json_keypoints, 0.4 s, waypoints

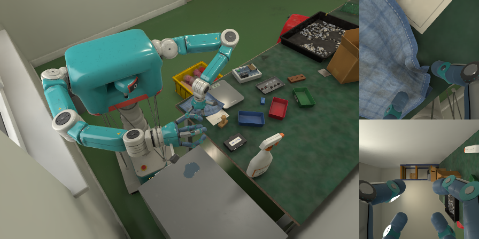R 621 164 1152, 21 98 1, -70 16 -70, 44, tips 0 -29 123, 28 0 123, 0 29 123, -28 0 123. L 257 345 742, -7 -3 -100, 99 9 -7, 40, tips 0 27 123, 96 0 108, 0 -27 123, -96 0 109. Camera 1002 -49 1756, -58 22 -79, 41 91 -5
{"right": {"points": [596.7, 46.8, 1149.8, 643.8, 159.1, 1173.8, 599.2, 169.2, 1129.2], "thumb": [0.0, -28.7, 123.1], "index": [28.4, 0.0, 123.1], "middle": [0.0, 28.6, 123.0], "ring": [-28.4, 0.0, 122.9]}, "left": {"points": [264.8, 349.1, 862.0, 286.7, 348.2, 740.2, 227.0, 342.7, 744.4], "thumb": [0.0, 26.9, 122.9], "index": [96.2, 0.0, 108.3], "middle": [0.0, -26.6, 123.5], "ring": [-96.1, 0.0, 108.5]}}

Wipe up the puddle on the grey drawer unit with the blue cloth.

{"right": {"points": [596.6, 46.8, 1149.7, 643.8, 159.1, 1173.8, 599.1, 169.2, 1129.1], "index": [28.8, 0.0, 123.1], "middle": [0.0, 28.7, 123.0], "ring": [-28.6, 0.0, 122.9]}, "left": {"points": [264.0, 349.0, 844.1, 285.9, 348.4, 722.4, 226.2, 342.3, 726.5], "thumb": [0.0, 27.0, 122.9], "index": [96.3, 0.0, 108.2], "middle": [0.0, -26.8, 123.4], "ring": [-96.3, 0.0, 108.3]}}
